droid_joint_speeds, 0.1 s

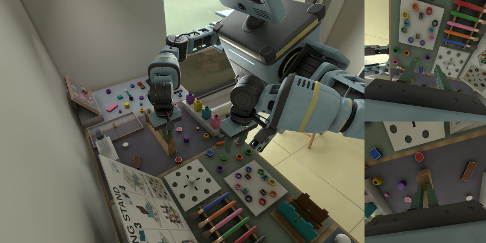R joints 123 -10 -97 52 97 -86 -33, 566 92 95, -1 0 -100, 100 9 -1, 11. L joints 151 66 -112 126 -77 88 -27, 410 303 172, 0 0 -100, 100 10 0, 48. Torso joints 345. Base. Camera 728 602 666, -30 -67 -68, -90 43 -3

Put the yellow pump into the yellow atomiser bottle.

[0.08, 0.01, 0.06, 0.02, 0.03, -0.09, 0.01, 0.93, 0.00, 0.00, 0.00, 0.00, 0.00, 0.00, 0.00, 0.56, 0.000, 0.000, 0.000, 0.00]
